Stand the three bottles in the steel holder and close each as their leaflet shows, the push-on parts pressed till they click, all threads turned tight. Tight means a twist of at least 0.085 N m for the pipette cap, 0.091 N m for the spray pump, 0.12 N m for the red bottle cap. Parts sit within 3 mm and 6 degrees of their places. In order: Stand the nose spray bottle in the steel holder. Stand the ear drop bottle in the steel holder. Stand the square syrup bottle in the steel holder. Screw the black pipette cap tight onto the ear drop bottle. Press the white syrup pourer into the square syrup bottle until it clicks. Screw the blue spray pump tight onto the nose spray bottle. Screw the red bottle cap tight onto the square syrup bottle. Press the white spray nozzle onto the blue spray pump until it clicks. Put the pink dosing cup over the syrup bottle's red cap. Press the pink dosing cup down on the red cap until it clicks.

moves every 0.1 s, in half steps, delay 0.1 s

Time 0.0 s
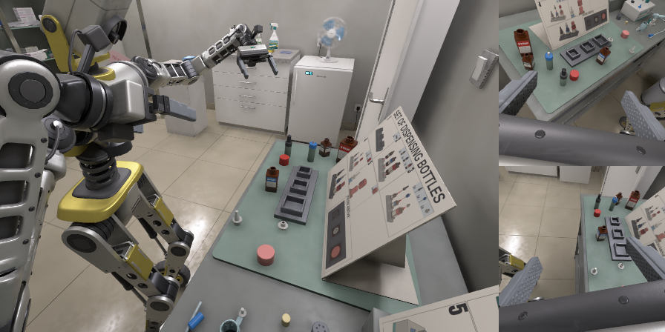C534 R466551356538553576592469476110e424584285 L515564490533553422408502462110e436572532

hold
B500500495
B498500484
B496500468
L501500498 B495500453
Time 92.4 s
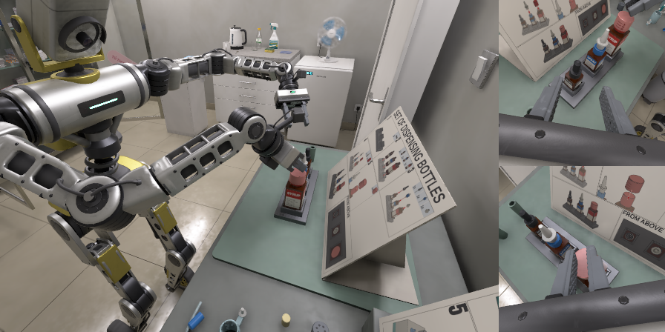C534 R537594383563569536550500413014e443577330 L545592441517557420402500479049e470558515

R501512498
R500520500
R500522500
R498524499
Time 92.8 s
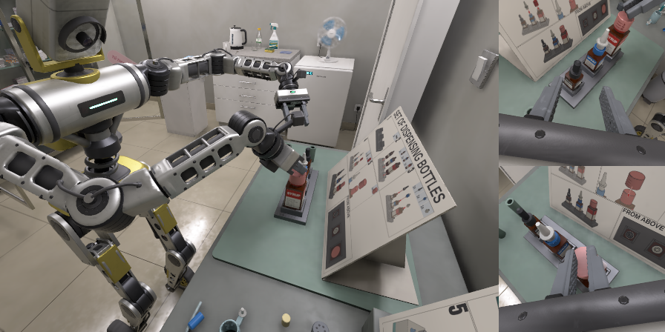C534 R537596383563569536550500413014e442578330 L545592441517557420402500479049e470558515

R499530497
R501536496
R501540496
hold
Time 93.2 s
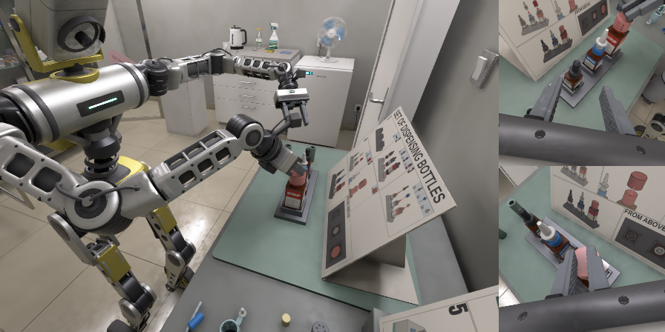C534 R537596384565567537550499413014e442579329 L544592441517557420402500479049e470558515

hold
R502528494
R502514494
R502502494
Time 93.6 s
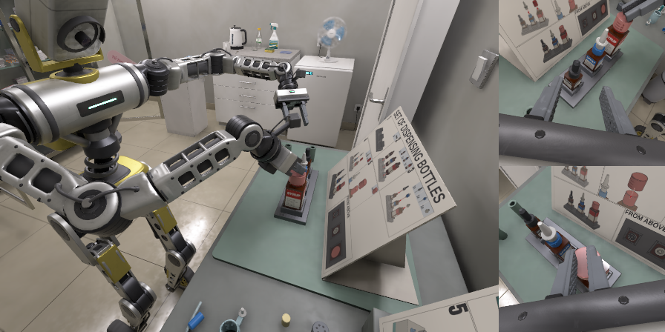C534 R537596384565567537550499413014e441580329 L544592441517557420402500479049e470558515

R501492498
R500490500
hold
hold
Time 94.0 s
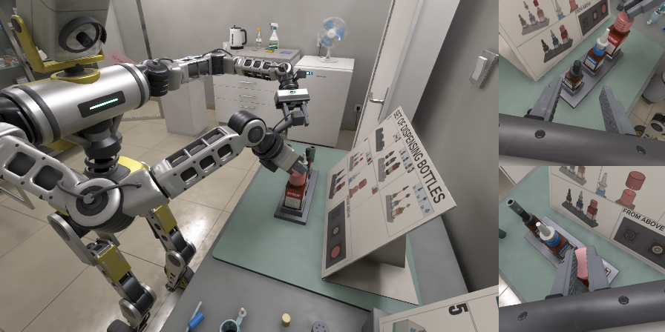C534 R537595383563569536550500413014e442578330 L545592441517557420402500479049e470558515

hold
hold
R500498500
R498482499
R491462495500500500540
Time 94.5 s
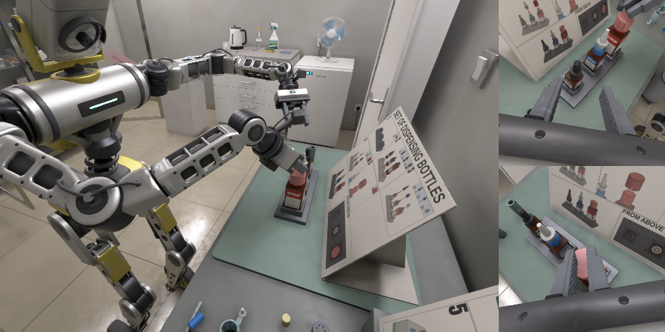C534 R537595383563569536550500413014e442577330 L545592441517557420402500479049e470558515

R474452483500500500540
R457450472500500500535
R448454467e480500456
R448458471
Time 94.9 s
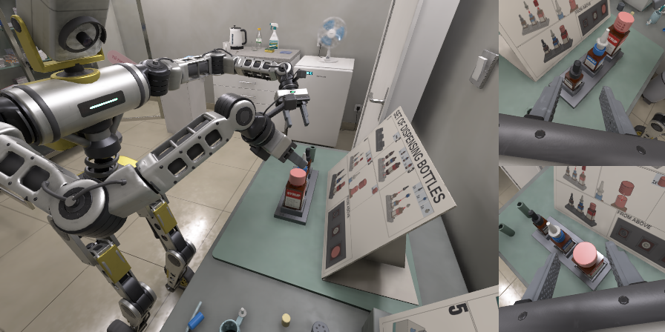C534 R530584379563569536550500413060e441574324 L545592441517557420402500479049e470558515

R459468477
R470476482
R484488491
hold
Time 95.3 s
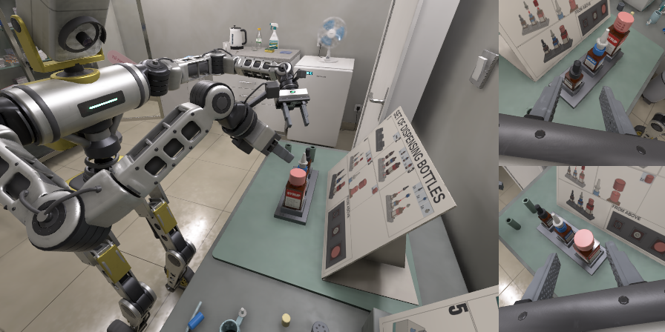C534 R522578375563569536550500413060e437574317 L545592441517557420402500479049e470558515

hold
hold
hold
hold
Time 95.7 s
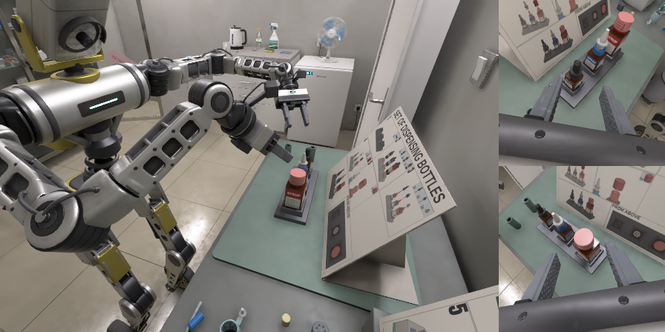C534 R522578375563569536550500413060e437574317 L545592441517557420402500479049e470558515

hold
hold
hold
hold
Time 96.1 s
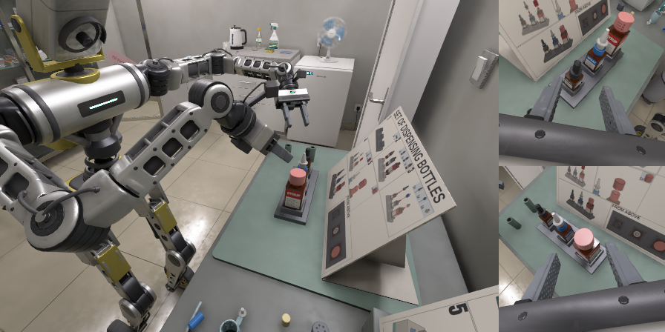C534 R522578375563569536550500413060e437574317 L545592441517557420402500479049e470558515

done
